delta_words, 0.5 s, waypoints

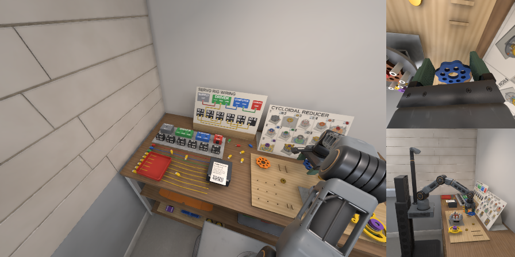R 582 598 382, -1 100 -1, 1 1 100, 74. Base. Head 18 42. Camera 697, 0 67 74, 100 0 0

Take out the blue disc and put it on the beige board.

R right 1 down 72 away 7 ccw 2 tipright 1 close 3 B500500500
